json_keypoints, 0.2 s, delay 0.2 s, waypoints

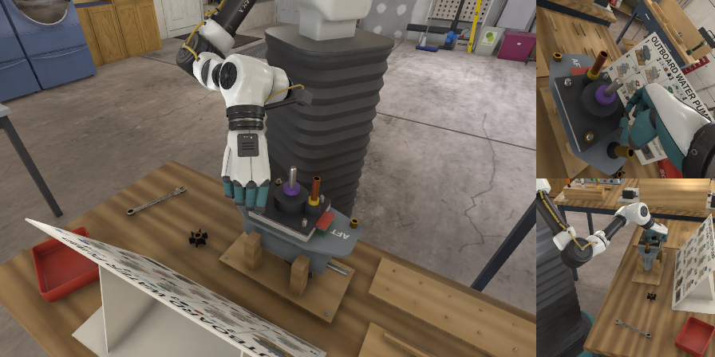R 429 -450 194, 0 0 -100, 93 -37 0, 3, tips 19 33 106, 18 59 108, 6 44 72, -10 40 64, -21 39 58. Base. Camera 796 -610 562, -71 35 -61, 44 90 1
{"arm": {"points": [430.0, -449.4, 313.9, 418.7, -445.4, 193.9, 440.2, -453.9, 193.8], "thumb": [18.6, 33.1, 106.0], "index": [18.4, 58.7, 107.7], "middle": [6.4, 43.7, 72.0], "ring": [-9.6, 39.7, 64.2], "little": [-21.0, 39.3, 58.1]}, "base": [0.0, 0.0, 0.000]}

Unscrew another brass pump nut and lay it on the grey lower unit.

{"arm": {"points": [429.7, -449.4, 314.1, 419.8, -439.5, 194.1, 438.6, -459.1, 194.0], "thumb": [18.5, 30.1, 106.6], "index": [18.4, 60.7, 106.6], "middle": [6.4, 43.8, 72.7], "ring": [-9.7, 39.8, 64.8], "little": [-20.9, 39.4, 58.7]}, "base": [0.0, -0.1, 0.000]}
